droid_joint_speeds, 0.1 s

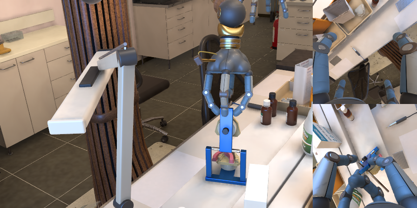R joints -19 97 105 75 71 59 25, 822 -525 1393, 9 -33 -94, -23 91 -34, 0, tips 0 -42 179, 27 -1 181, 0 -26 113, -26 -1 181. L joints 44 109 -92 102 -72 84 -34, 683 189 1523, 0 0 -100, 0 -100 0, 195, tips 0 110 179, 110 0 179, 0 -110 179, -110 0 179. Torso joints 719. Camera 1218 -1472 1892, -51 75 -42, 84 53 -8

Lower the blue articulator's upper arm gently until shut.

[-0.43, -0.14, -0.07, 0.35, 0.03, -0.28, 0.14, 1.00, 0.000, 0.000, 0.000, 0.000, 0.000, 0.000, 0.000, 0.000, 0.000, 0.000, 0.000, 0.000, 0.00, 0.00, 0.00, -0.01, 0.00, 0.00, 0.00, 0.00, 0.000, 0.000, 0.000, 0.000, 0.000, 0.000, 0.000, 0.000, 0.000, 0.000, 0.000, 0.000, 0.000]
